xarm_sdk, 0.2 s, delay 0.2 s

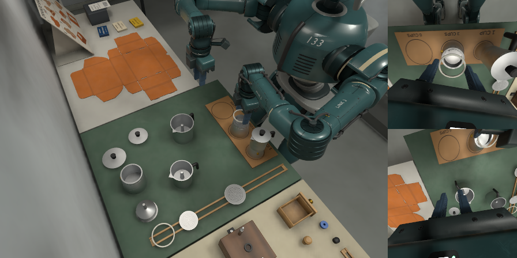R 399 -131 1024, 0 0 -100, 0 100 0, 26. L 286 4 901, 0 -1 -100, 27 96 -1, 63. Base. Camera 750 447 1674, -28 -50 -82, -87 49 0
right.set_servo_cartesian([399.0, -131.5, 1023.6, -179.9, -0.1, -179.9])
right.set_gripper_position(203)
left.set_servo_cartesian([286.5, 4.0, 901.4, -179.6, -0.1, 164.4])
left.set_gripper_position(484)
base.move(0.0, 0.0, 0.0)

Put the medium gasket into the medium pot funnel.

right.set_servo_cartesian([398.8, -131.7, 1023.6, -179.9, -0.1, -179.9])
left.set_servo_cartesian([286.3, 4.6, 888.7, -179.8, -3.2, 164.5])
left.set_gripper_position(439)
